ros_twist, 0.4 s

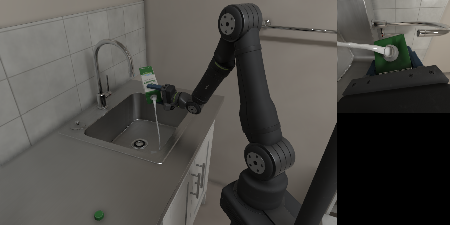R 561 216 294, 75 66 0, -16 17 97, 67. Camera -414 509 783, 80 -32 -50, -36 -93 0

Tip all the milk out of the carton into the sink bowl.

twist: {linear: {x: 0.003, y: -0.002, z: 0.003}, angular: {x: -0.03, y: -0.07, z: 0.00}}
gripper: {position: 0.057}
